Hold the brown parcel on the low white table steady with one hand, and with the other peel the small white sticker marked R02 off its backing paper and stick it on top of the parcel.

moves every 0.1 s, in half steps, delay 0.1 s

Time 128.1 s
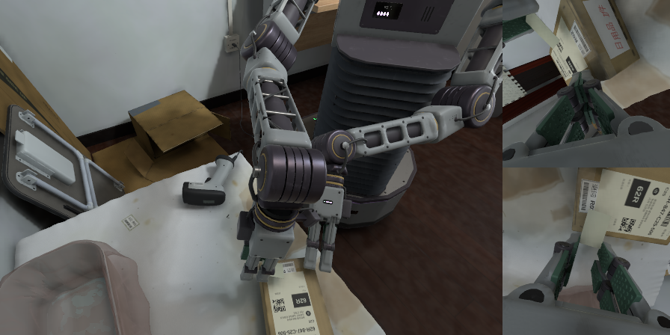C547 R500623304484598493499492400028e509567409 L533630308485558420514582556000e634596396

R520498499492516471500 L503506500
R518498498492516471500 L503504500
R520498496492518471500 L501502501
R521498498492518471500
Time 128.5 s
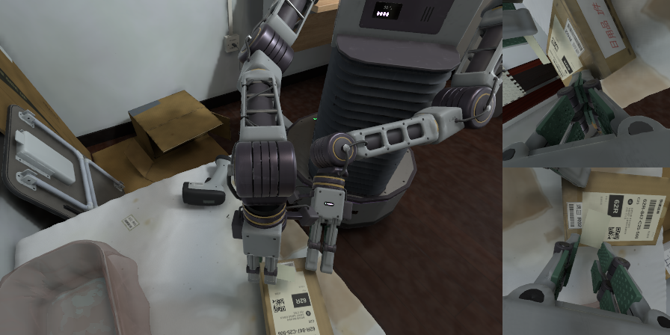C547 R504623303504599487484488402028e508570411 L534631308485557420514582556000e634597397

R520496496492518471500 L503502500
R518498498490518469500e491516513
R518500498489516471500
R518498498490516472500
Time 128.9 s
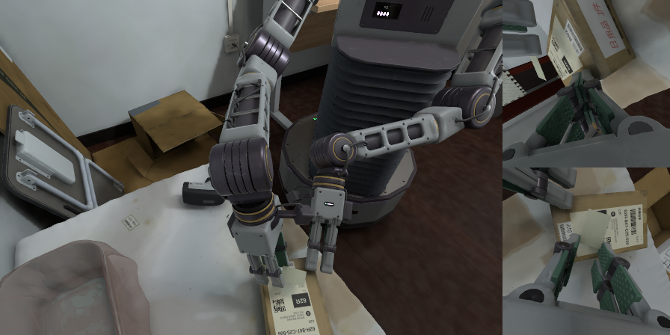C547 R508624302524595480468488406028e506574414 L534632308485557419514582556000e634597397

R520496496492518471500
R520498496492518471500
R518504498493514475500
R518508501495510482500
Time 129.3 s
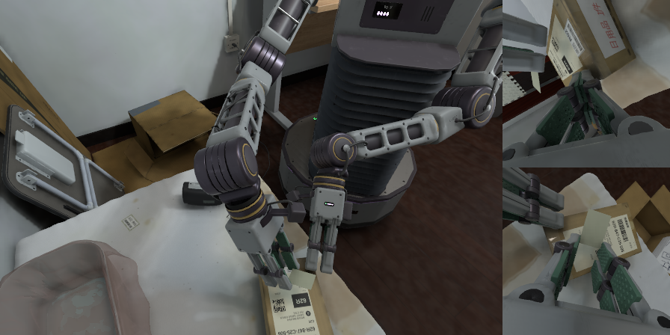C547 R512624301540586469454490412028e505580418 L534632308485557419514582556000e634597397

R517510502497506492500
R513512504
R507508501
hold
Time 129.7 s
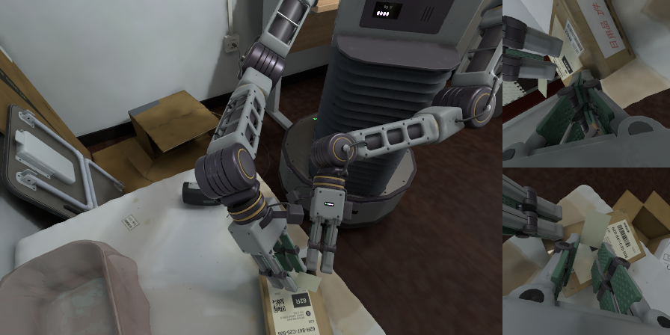C547 R515627301545582465449492415028e506584421 L534632308485557419514582556000e634597397

R501496501
R501496501500500500500
hold
R500500503
R502506504
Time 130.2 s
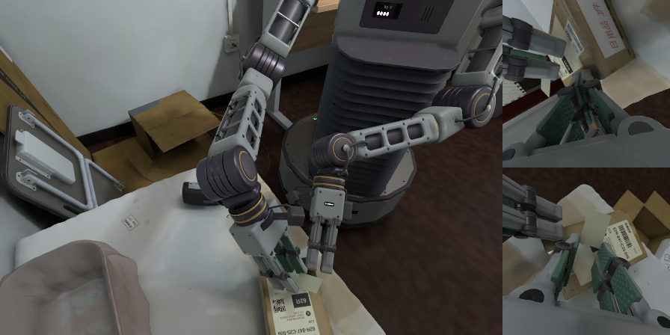C547 R515627301545582465449492414028e506584420 L534632308485557419514582556000e634597397

R502506504
hold
R501500501
R500502503
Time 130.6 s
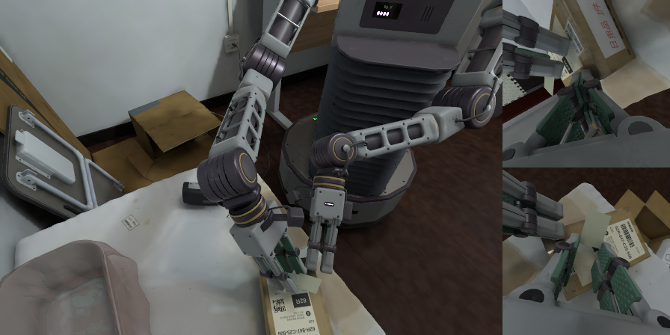C547 R516629302545582465449492414028e506585421 L534632308485557419514582556000e634597397

R501502501
R501502501
R501502501
hold
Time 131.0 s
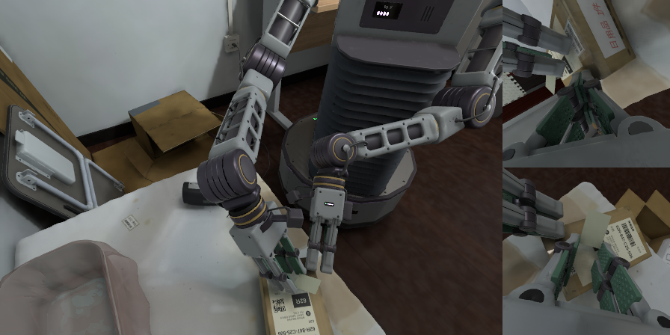C547 R515629302545582465449492414028e507585421 L534632308485557419514582556000e634597397

R501502501
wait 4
R501476501
R497456506
R470446524504504504500
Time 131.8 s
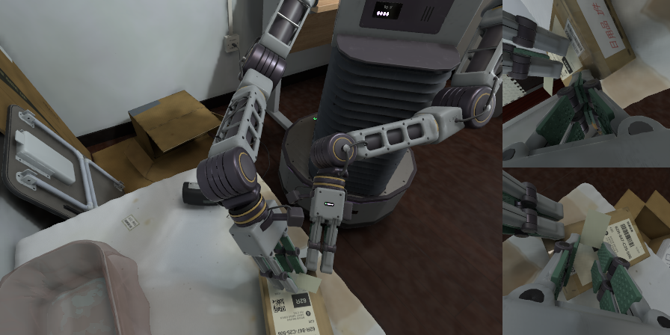C547 R515627302545582465449492414028e506584421 L534632308485557419514582556000e634597397

R439452542510508510500
R417470554513512512500
R409490560517514514500
R406502563517514514500
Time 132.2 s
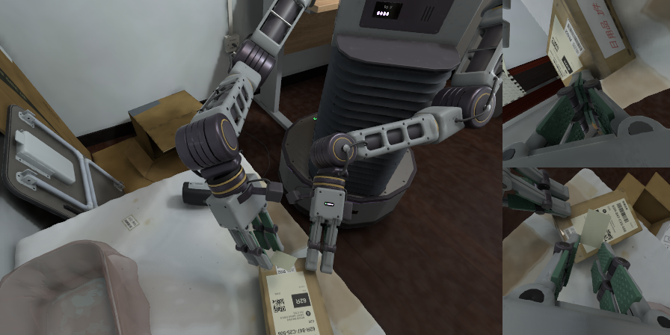C547 R502619311537587468443494418028e499584425 L534632308485557419514582556000e634597397

R406500563517514514500
R406502563519514515500e459484527
R406500560519514515500
R405500562516514515500
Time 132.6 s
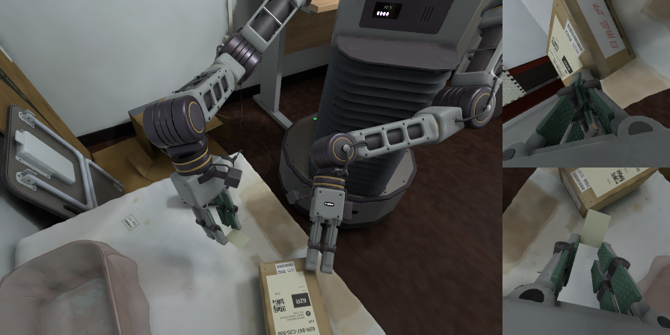C547 R481620324525594477435498424028e490583433 L534632308485557419514582556000e634597397

R406500563516514515500
R407502561517514514500
R407500561519514515500
R407500561518514516500
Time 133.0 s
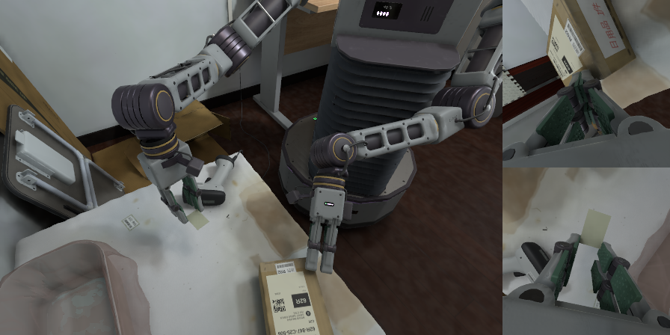C547 R461621337513598487428500431028e483580439 L534632308485557419514582556000e634597397

R407502561516514515500
R409512560515512514500
R412524557512510511500e481482515
R423548551507506507500
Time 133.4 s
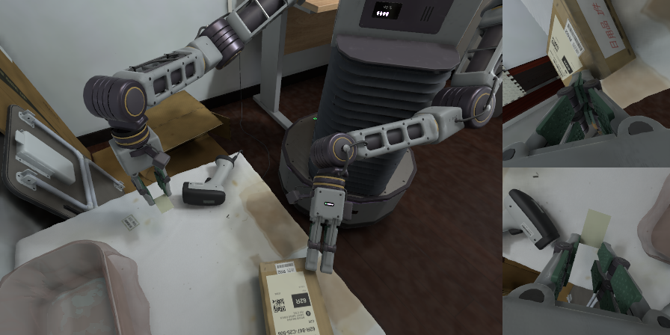C547 R441623349502600497422500438028e478577443 L534632308485557419514582556000e634597397

R434564545
R448572536500502503500
R459566527
R475558518
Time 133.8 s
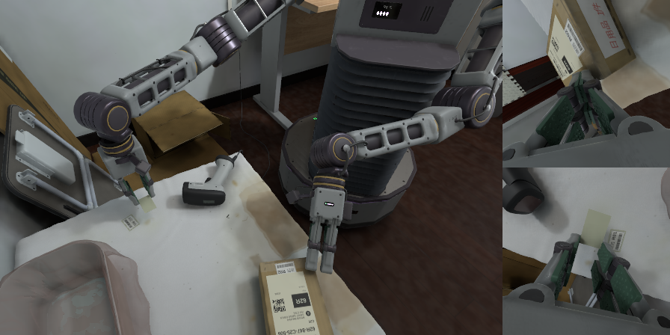C547 R427637358500600500420500440028e476576446 L534632308485557419514582556000e634597397

R488550510
R496536504
R501522501
R501510501500500500500
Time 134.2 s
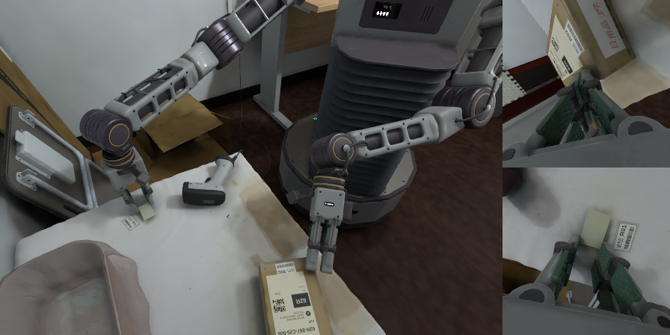C547 R424648360500600500420500440028e477578445 L534632308485557419514582556000e634597397

R501504501
R501500501
hold
hold
R501498501500500500510
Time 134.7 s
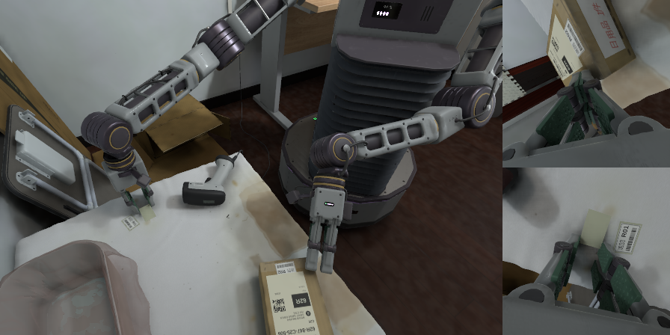C547 R423649360500600500420500440028e478578444 L534632308485557419514582556000e634597397

R501498501500500500509
hold
hold
hold
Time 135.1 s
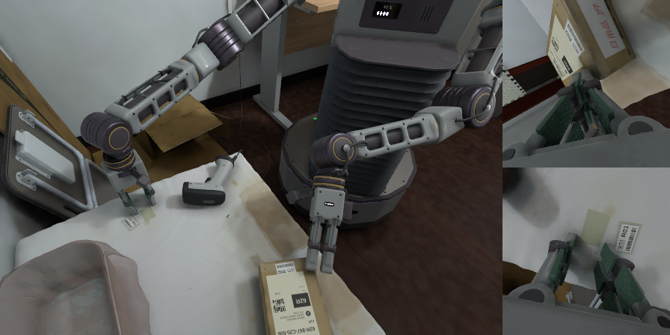C547 R423649360500600500420500440038e478578444 L534632308485557419514582556000e634597397

hold
R504478501 L501484501
R503458503 L503464503
R502430507496502499500 L505436513
R506420511491506497500 L505426521
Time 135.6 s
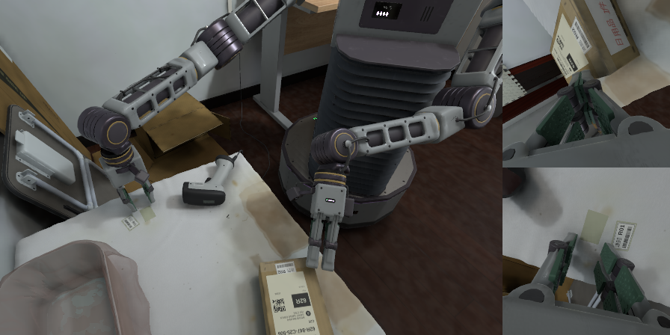C547 R424644360500600500420500440038e477578445 L534627308485558420514582556000e634597396

R506442508 L503448517
R503478506e494492500
Re498492493
hold
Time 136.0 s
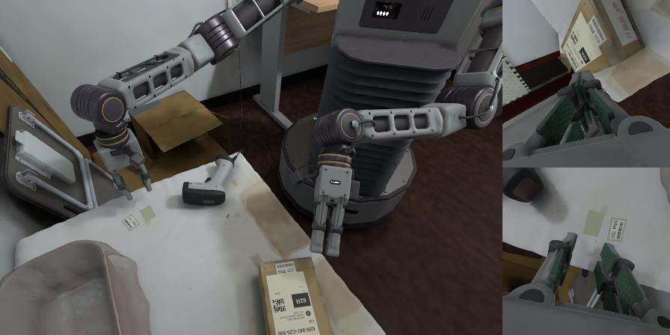C547 R424635361501600496419499442038e474577451 L534619311485558420514582556000e635597396

hold
R508470512488508495540 L505466521499500501540e505498494
R512448525477516490540 L510436539499500501540e510500495
R513436534471520487540 L510420548500500500540e506500497
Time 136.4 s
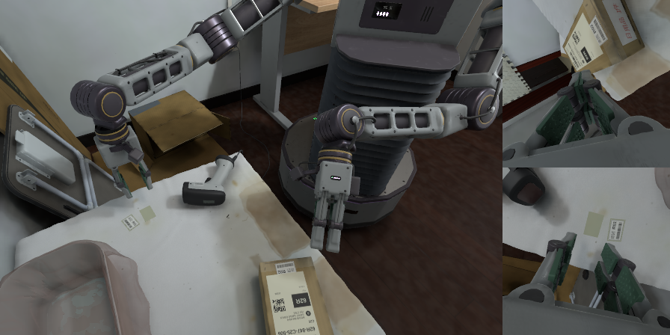C547 R425632363504600491416498445046e473578454 L535615314485557419514582556001e636597396

R512440531470520486500 L512424546500500500540e499500499
R512444531473520485500 L513428545500498500540e496498499
R512444531473520485500 L510428545500498500534e493496499
R512442531473520485500 L509434541e490494499
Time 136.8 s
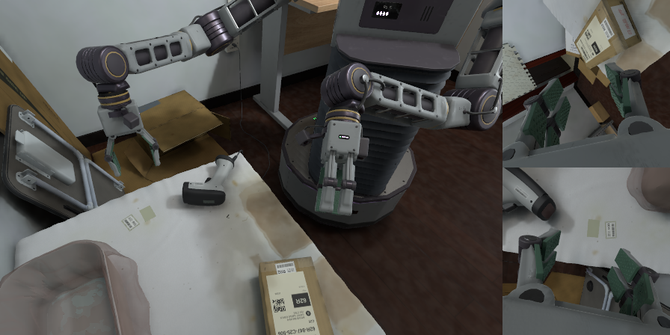C547 R427620369510595469409496459080e469580472 L537600323485557419514582556072e638598396

R512444531473520485500 L508446535e490494499
R511450526476518488500 L508458524
R509460522480514489500 L506470517
R508468518486510492500 L503482508
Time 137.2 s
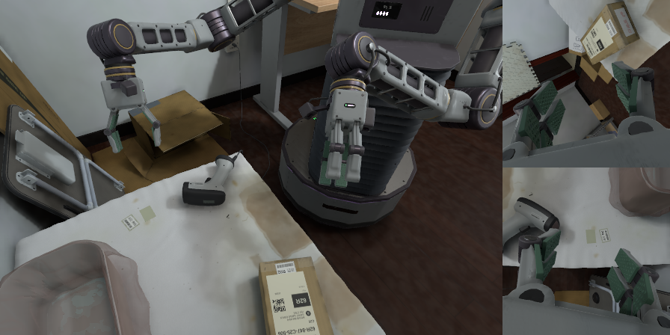C547 R430609374512586450404498473080e470584487 L538590330485557419513582556080e637597395

R505476513490508493500 L502492504
R504486507
hold
hold
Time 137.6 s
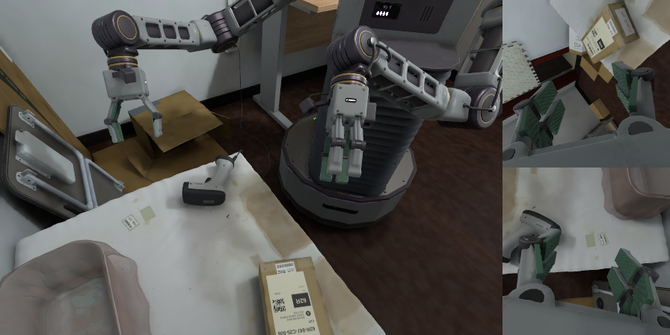C547 R430606376513582444403500477080e472586491 L538588331485557419513582556080e636597395

R501496501499500501500
hold
hold
hold
hold
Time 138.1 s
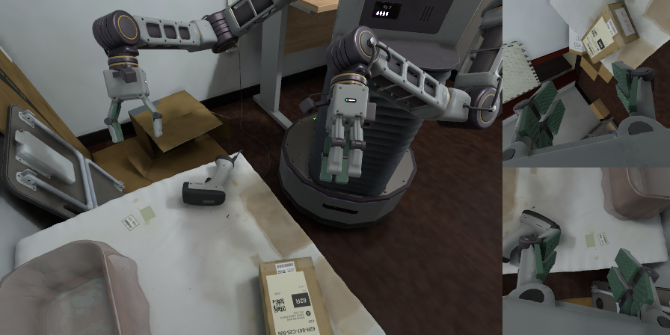C547 R430606376513582444403500477080e472587491 L538588331485557419513582556080e636597395

hold
hold
hold
hold
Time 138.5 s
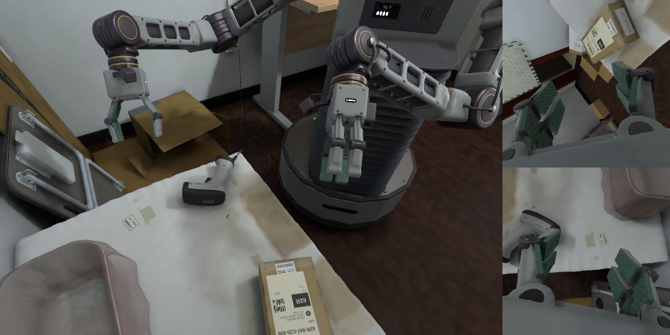C547 R430606376513582444403500477080e472587491 L538588331485557419513582556080e636597395

hold
hold
hold
hold
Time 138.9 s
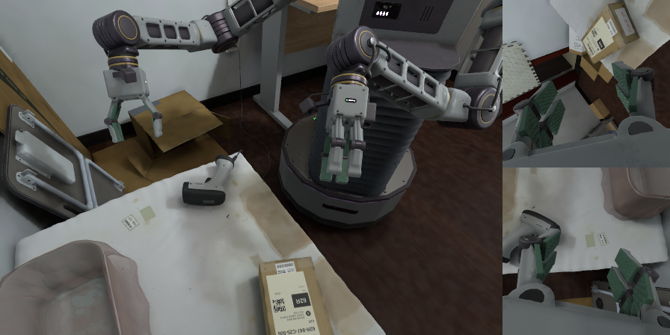C547 R430606376513582444403500477080e472587491 L538588331485557419513582556080e636597395

done
